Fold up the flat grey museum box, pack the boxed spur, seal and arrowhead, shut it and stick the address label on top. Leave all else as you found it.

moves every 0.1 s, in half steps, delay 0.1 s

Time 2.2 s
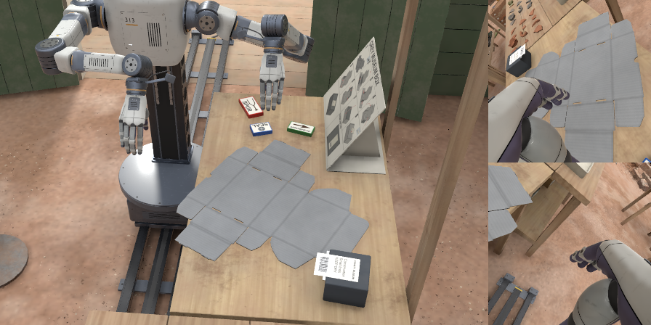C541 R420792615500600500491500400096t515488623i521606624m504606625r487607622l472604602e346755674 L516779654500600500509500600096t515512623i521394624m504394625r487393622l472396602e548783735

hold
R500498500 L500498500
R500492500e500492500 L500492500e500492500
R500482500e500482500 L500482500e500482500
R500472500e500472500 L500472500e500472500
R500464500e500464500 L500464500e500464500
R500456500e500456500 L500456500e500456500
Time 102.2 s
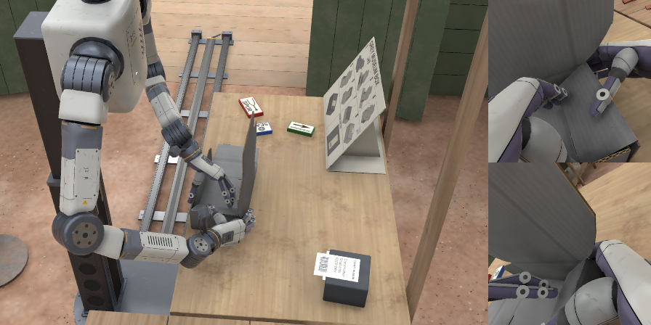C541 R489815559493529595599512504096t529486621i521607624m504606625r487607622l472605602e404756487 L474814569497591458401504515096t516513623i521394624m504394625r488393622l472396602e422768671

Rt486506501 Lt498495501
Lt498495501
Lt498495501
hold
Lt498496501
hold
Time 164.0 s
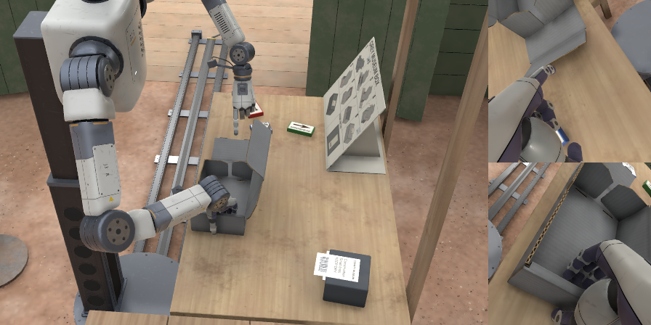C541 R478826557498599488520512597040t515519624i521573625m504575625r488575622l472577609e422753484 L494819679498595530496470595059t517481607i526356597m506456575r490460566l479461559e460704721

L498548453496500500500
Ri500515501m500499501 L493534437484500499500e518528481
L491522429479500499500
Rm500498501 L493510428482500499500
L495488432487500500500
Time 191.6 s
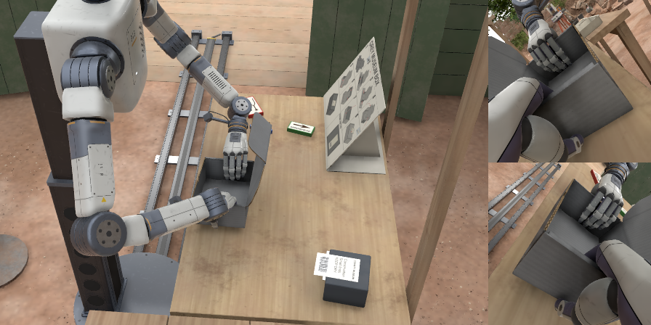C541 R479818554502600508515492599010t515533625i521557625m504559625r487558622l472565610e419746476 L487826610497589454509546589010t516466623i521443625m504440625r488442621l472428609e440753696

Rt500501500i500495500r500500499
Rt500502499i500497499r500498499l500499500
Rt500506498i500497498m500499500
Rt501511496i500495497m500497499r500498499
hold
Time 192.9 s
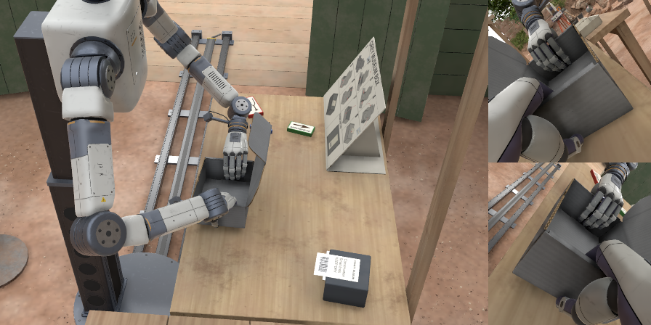C541 R479818554502600508515492598006t515535624i521555625m504557624r487558621l473565609e419746476 L487825610497589455509545589009t516466623i521444625m504440625r488443622l472428609e440753697

R505498497 L502484504
R525498497502500499500 L517488503498498501500t501494499i500503499r500501500l500501500
R548500495502498499500 L538494500498496501500t501493498
R565502492l500498499 L553500500
R569502492500496500500 L557502500496496502500
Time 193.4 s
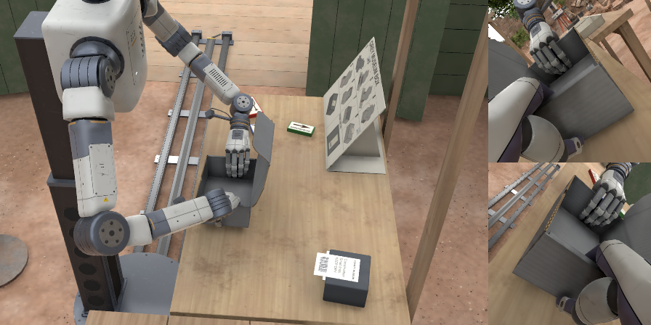C541 R484818554502600509514491599006t515536624i521556625m504558625r487558622l473565610e424747478 L491823610497590456507544589010t516468624i521444625m505441625r487443622l472429609e443752696

R569502492500496500500 L556500498496496502500e534502478
R567500493500496500500 L555500499497494499500
R565500494502498499500 L553498500497494499500
R563500493502498499500 L550500499
R544500495500498500500 L533500500
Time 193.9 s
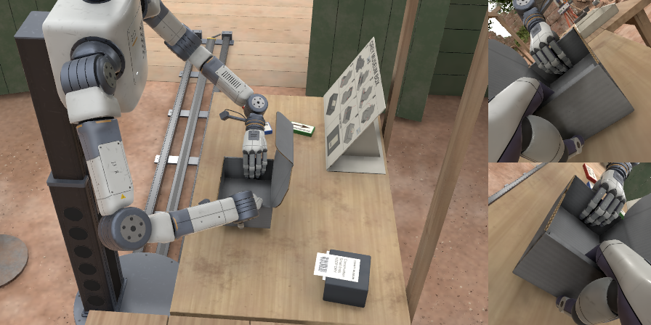C541 R499818553501600509511491599006t515536624i521556625m504558625r487558622l473564609e433749483 L504823609498589455504545589010t516468624i521444625m505441625r487443622l472429609e449753691

L516500501
hold
hold
hold
Rt500504499i500497499r500499500l500501500 Lt500496499i500501500
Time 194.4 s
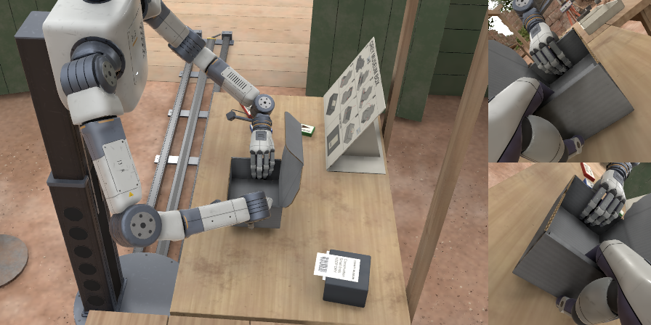C541 R504818552501600509509491599006t515536624i521556625m504558625r487558622l473564609e437750485 L508823609499589455503545589010t516468624i521444625m505441625r487443622l472429609e452753689

Rt500501500i500500501m500499500r500499500l500501500 Lt500499500i500499500
Rt500498500i500502500m500502500r500502500l500502500 Lt500502500i500498500m500498500r500498500l500498500
Rt500496500i500504500m500505500r500504500l500504500 Lt500504500i500496500m500495500r500496500l500495500
Rt500489499i500513499m500508499r500510500l499509500 Lt500511500i500488500m500488500r500488500l500489500
Rt500477499i500525499m500519500r500522500l500521500 Lt500520500i500480500m500482500r500478500l501484501
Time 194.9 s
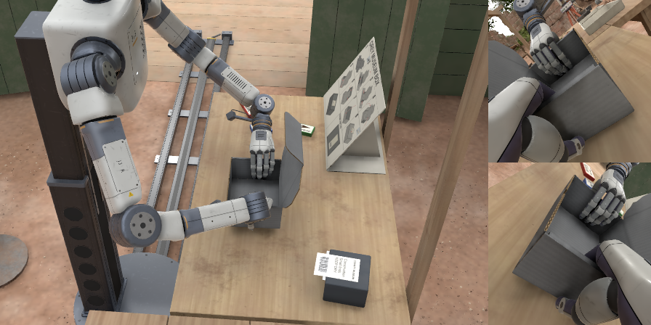C541 R504818552501600509510491599012t515533625i521559626m504561625r487561622l473568609e437750485 L508823609499589455503545589017t516471624i521441625m504438625r487440622l472426609e452753689

Rt500480500i500521500m500516501r500519500l500518500 Lt500516500i500478500l501489500
Rt500487500m500515501l501509500 Li500486500m500488500r500487500l501497500
R500500500 Lr500494499l501505500
Rl500498500 Ll499501499
Lm500499501l499498498
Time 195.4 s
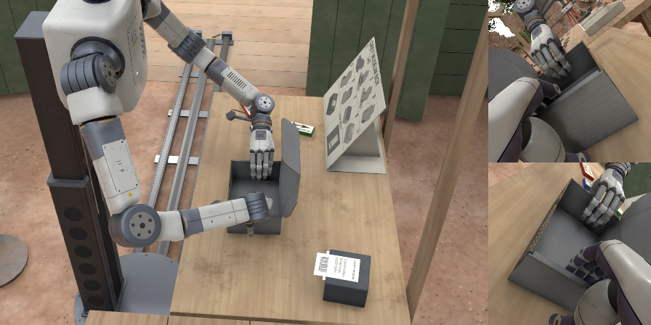C541 R504818552501600509510491599054t515512624i521582626m504581625r487582622l473585609e437750485 L508823609499589454503546589055t515488624i521418625m504419625r487418622l474418611e452753689

hold
L500498500l499497497
L500488500l499498499
L500480500
L500478500503498501500
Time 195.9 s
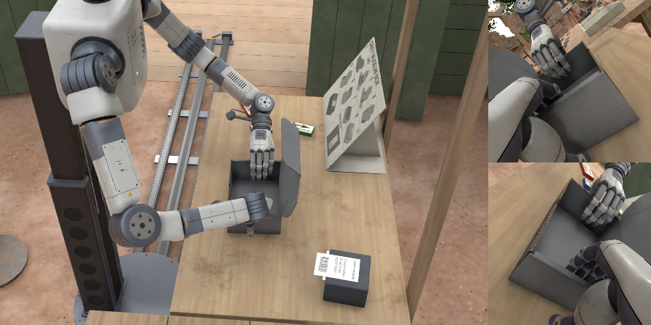C541 R504818552501600509510491599055t515511624i521582626m504582625r487582622l473584609e437750485 L508821610499589454503546589056t516489624i521418625m504418626r487417621l472415609e451753690

L501482497509498500500
L500486496520500500500
R500498500 L500490496528500498500
R500496500497500499500 L499490494535500499500
R500486500496500500500 L499482494535500499500
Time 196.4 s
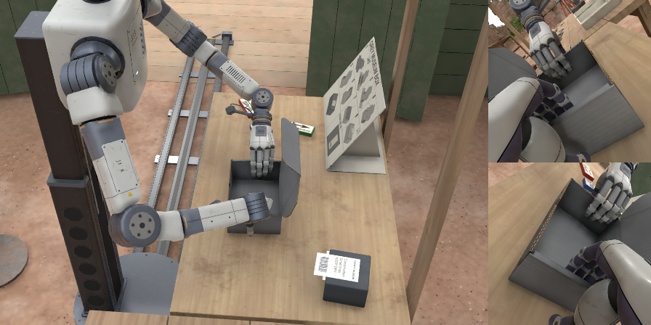C541 R504818552501600509510491599055t515511624i521582626m504582625r487582622l473584609e437750485 L508818609499594467503533594056t516489624i521418625m504418626r487417621l472415609e455748695

R501472502496500500500 L501468493530500499500e542460518
R501454502496500500500 L500452496526500499500
R500436500 L501434497522500499500
R499424494494510501500 L500424504522490501500
R499422483490526502500 L500424515521474501500
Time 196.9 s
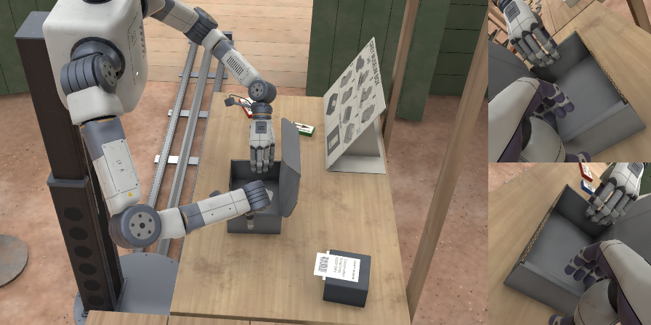C541 R504808552501600505510495599055t515511624i521582626m504582625r487582622l473584609e438746480 L508808609500599490503510599056t516489624i521418625m504418626r487417621l472415609e463738699

R495420469488540503500 L499420531516460501500
R491414456492544502500 L495414546508456503500
R485408448496542502500 L491406557503458501500
R478404444500538500500 L487406561501462502500
R472408440500530500500 L481410564500468500500
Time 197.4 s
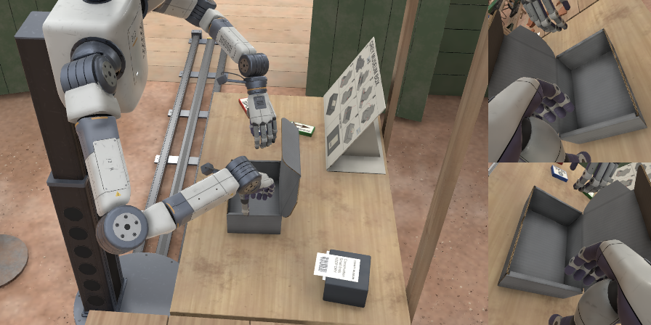C541 R503790544500600499538501593055t515511624i521582626m504582625r487582622l473584609e432738471 L508789618501600500475501597056t516489624i521418625m504418626r487417621l472415609e460729710

R466412436500522500500 L477414568499478503500
R472432449 L478432557501488502500
R483464473501506502500 L487464530
L497490508500498500500
hold
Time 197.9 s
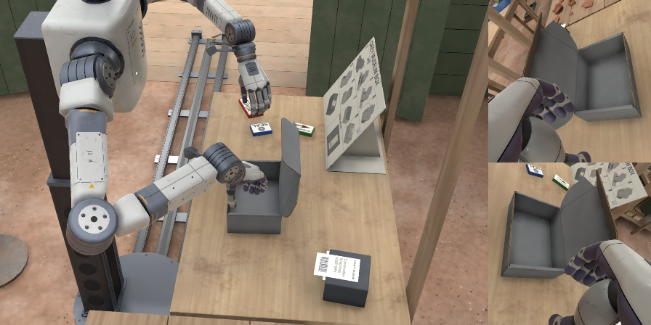C541 R496771532500600499553501585055t515511624i521582626m504582625r487582622l473584609e422722459 L502771631500600500459500591056t516489624i521418625m504418626r487417621l472415609e450715722

hold
hold
L498500501
R497498499 L496500502
R497498497 L497500503
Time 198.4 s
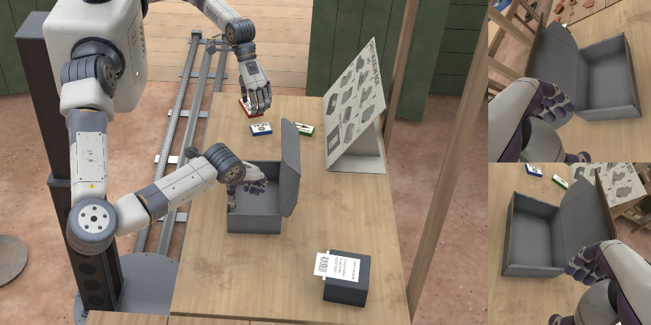C541 R496772532500600499553501585055t515511624i521582626m504582625r487582622l473584609e422722459 L503772631500600499459501591056t516489624i521418625m504418626r487417621l472415609e450715722

R497500497 L497500503
hold
hold
hold
hold
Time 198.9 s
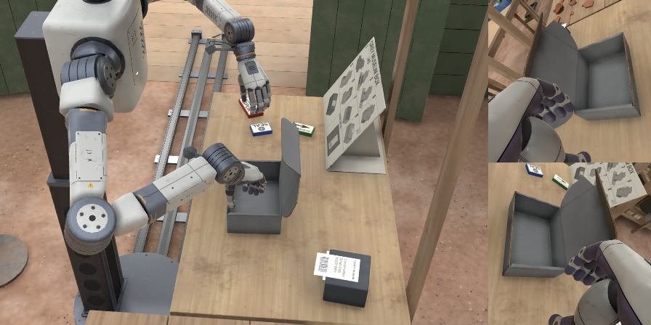C541 R496772531500600499553501585055t515511624i521582626m504582625r487582622l473584609e422721459 L502772632500600500459501591056t516489624i521418625m504418626r487417621l472415609e449715722

R500502500 L500504500
R500514500e500512500 L500514500e502510499
R500532500e500530500 L499530498e502528499
R500548500e500546500 L500548500e502544499
R500558500e501554502 L502560499e502554499
R502558499e501554502 L502558499e502554499
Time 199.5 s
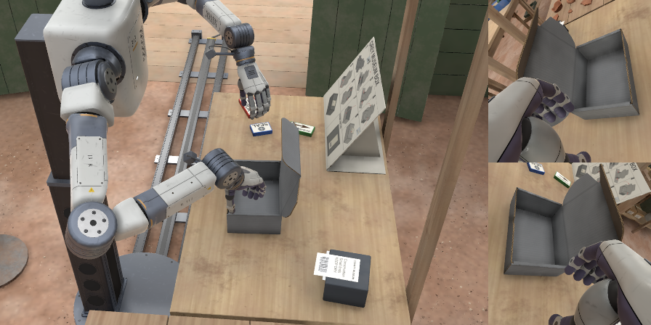C541 R496777531500600499553501585055t515511624i521582626m504582625r487582622l473584609e422726459 L502777631500600499459501591056t516489624i521418625m504418626r487417621l472415609e449719722

R500554500e500552500 L500554500e500552500
R500552500e500550500 L498550501e500550500
R500548500e500548500 L498546501e500548500
R500538500e502544499 L500536500e500544500
R500520500e502530499 L500520500e501530502
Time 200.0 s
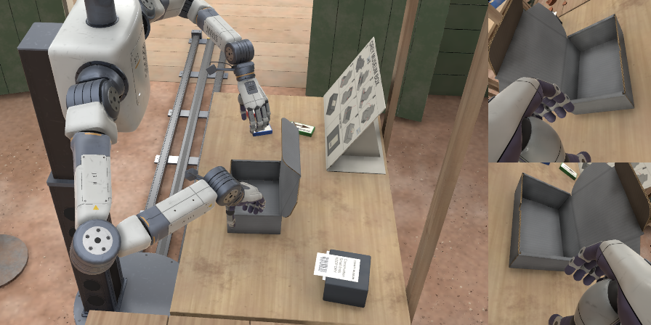C541 R496791531500600499553501585055t515511624i521582626m504582625r487582622l473584609e422741459 L502791631500600500459501591056t516489624i521418625m504418626r487417621l472415609e449734722

hold
L500500500
hold
hold
hold
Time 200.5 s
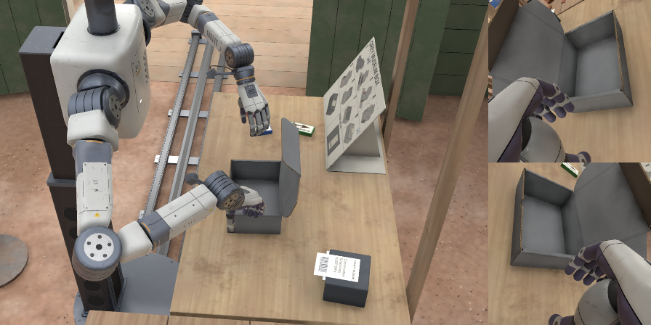C541 R496793531500600499553501585055t515511624i521582626m504582625r487582622l473584609e422742459 L502793631500600500459501591056t516489624i521418625m504418626r487417621l472415609e449736723

L503510540500476500500t499509501i500491501m500491500r500491500l501493499
L505518582500454500500t499515501i500487501m500485500r500486500l501488497
L502522609500438500500i500487500
L501522612500436500500r500493500l500494498
L503522611500436500500
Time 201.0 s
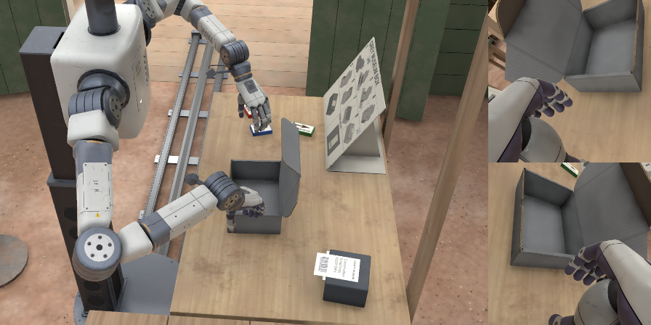C541 R496793531500600499553501585055t515511624i521582626m504582625r487582622l473584609e422742459 L503795644500600500438501578081t515501625i521406626m504405626r487405621l473405607e441728728

L507524609501438502500
L507524609501436502500
L505524610500436500500
L505522610500436500500
L505522610500436500500
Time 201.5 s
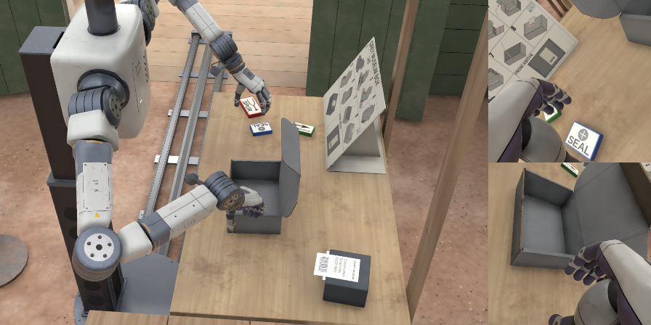C541 R496793531500600499553501585055t515511624i521582626m504582625r487582622l473584609e422742459 L504801673500600500405500532085t514504625i521403625m504403626r487403622l472402606e430712732

L506522612501436502500
L505524610500436500500
L508522611502436499500
L507522605502440499500
L504514571500458500500
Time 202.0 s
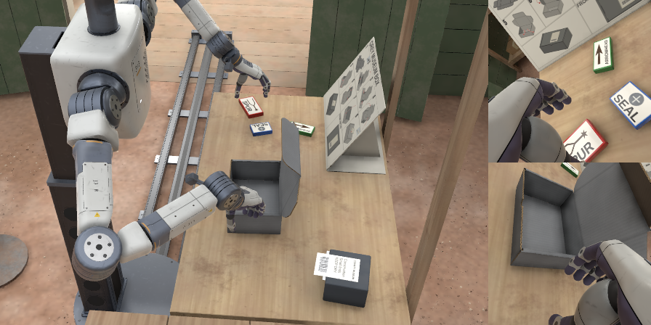C541 R496793531500600499553501585055t515511624i521582626m504582625r487582622l473584609e422742459 L506807699500600500402500479085t514504625i521403625m504403626r487403622l472402606e428707733

hold
hold
L499500498
hold
L500522500
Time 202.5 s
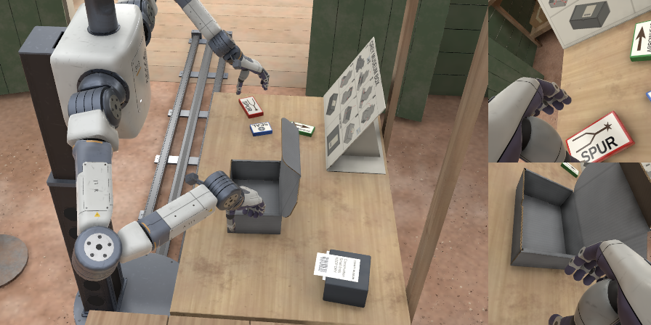C541 R496793531500600499553501585055t515511624i521582626m504582625r487582622l473584609e422742459 L506808706500600500406500467085t514504625i521403625m504403626r487403622l472402606e428707733

L501558502
L500582500
L500580500
L500564500
L499546498
